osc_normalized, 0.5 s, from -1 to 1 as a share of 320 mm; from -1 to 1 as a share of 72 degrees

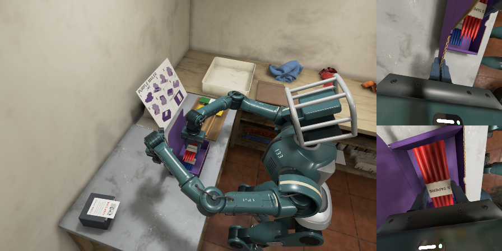R 504 -11 884, 0 -1 -100, -100 1 0, 54. L 588 156 946, -3 -32 -95, -100 2 2, 2. Base. Camera 297 771 1803, 21 -70 -69, -95 -31 3

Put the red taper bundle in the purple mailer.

[0.006, 0.031, -0.203, 0.000, 0.000, 0.003, 0.19, 0.000, 0.000, 0.000, 0.000, 0.000, 0.000, 1.00, 0.000, 0.000, 0.000]
